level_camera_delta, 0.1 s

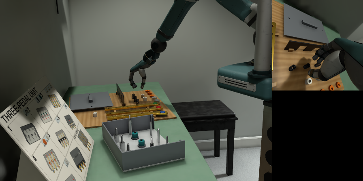R -6 385 1485, 0 100 -1, -86 0 51, 27, tips 15 26 124, 24 68 125, 6 68 125. Base. Camera 1261, -1 27 96, 100 4 0

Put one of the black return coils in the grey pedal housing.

R502505524501503500499t500500499i500500500m500500500
